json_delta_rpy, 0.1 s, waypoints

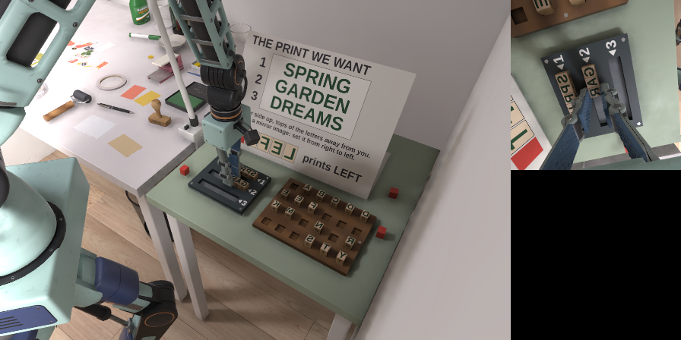R 381 247 41, 0 0 -100, -71 -70 0, 17. Base. Camera 316 -364 673, 14 69 -71, 98 -21 -1

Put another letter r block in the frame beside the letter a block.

{"arm": {"position": {"x": 0.3, "y": 0.7, "z": 0.8}, "rotation": {"roll": -0.4, "pitch": -0.6, "yaw": -0.1}, "grip": 0.20}, "base": {"forward": 0.0, "left": -0.3, "turn_left": 0.0}}
